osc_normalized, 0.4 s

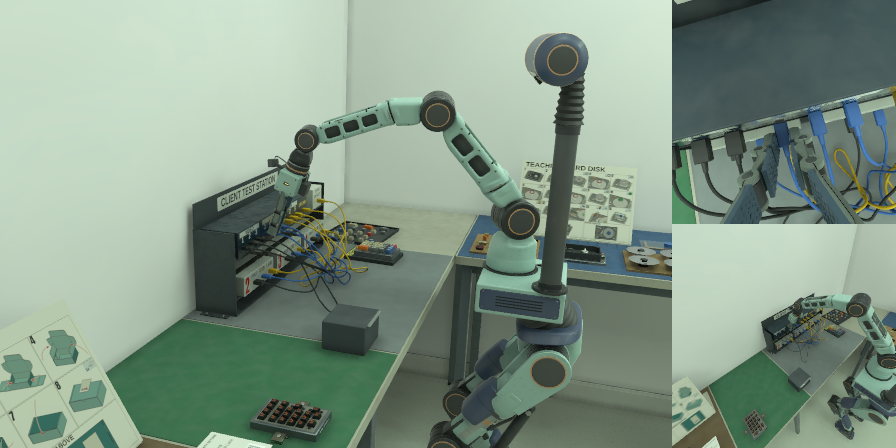R 675 139 1004, 36 0 -93, 2 -100 1, 15. Base. Camera -85 1823 1536, 31 -91 -27, -94 -33 2

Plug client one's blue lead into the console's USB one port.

[0.008, -0.001, -0.004, 0.000, 0.000, 0.000, 1.00, 0.000, 0.000, 0.000]
